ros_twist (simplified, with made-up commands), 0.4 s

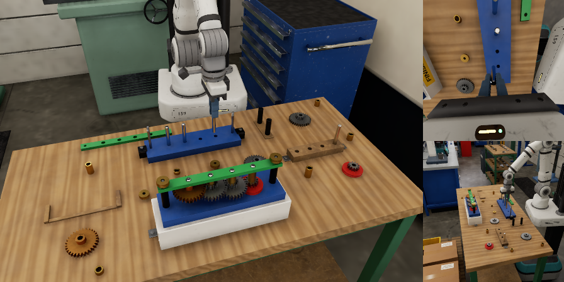R 383 55 133, 0 1 -100, -99 -16 0, 11. Base. Camera 1248 -50 724, -77 9 -63, 12 99 -1

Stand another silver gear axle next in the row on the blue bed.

twist: {linear: {x: -0.021, y: -0.092, z: -0.047}, angular: {x: 0.01, y: 0.00, z: 0.00}}
gripper: {position: 0.000}
cmd_vel: {linear: {x: 0.000, y: 0.000}, angular: {z: 0.000}}
